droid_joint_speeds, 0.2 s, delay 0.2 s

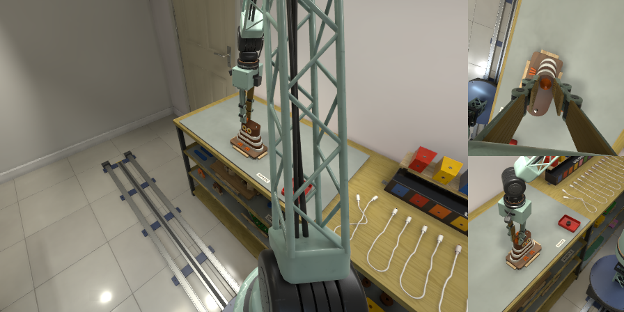R joints 38 35 101 0 44 -50, 634 -477 183, 0 0 -100, 20 -98 0, 31. Torso joints 92. Camera 41 154 727, 53 -50 -68, -68 -73 0

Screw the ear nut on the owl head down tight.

[0.00, 0.00, 0.00, 0.00, 0.00, -1.53, 0.82, 0.000]
